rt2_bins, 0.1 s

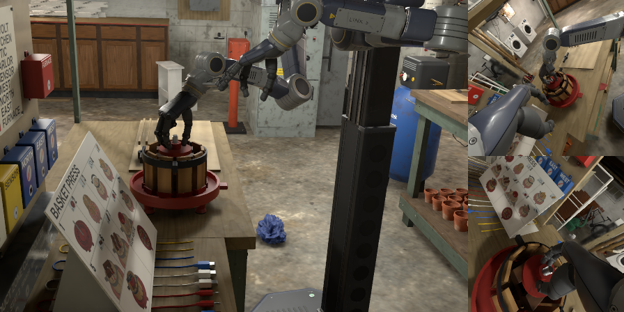R 531 115 176, 2 2 -100, 94 35 2, 35, tips 15 22 125, 25 71 126, 7 73 126, -10 43 56, -22 41 51. L 369 304 350, -1 0 -100, -70 72 1, 66, tips 15 -31 124, 21 -81 125, 4 -145 110, -15 -129 111, -32 -113 97. Base. Camera 752 1437 621, -26 -90 -34, -96 27 4

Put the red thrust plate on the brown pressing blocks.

0 128 128 128 128 128 128 140 128 128 128 128 128 128 128 128 128 128 128 127 127 129 127 128 128 128 128 128 128 80 128 128 128 128 128 128 128 128 128 128 128 128 128 128 128 128 128 128
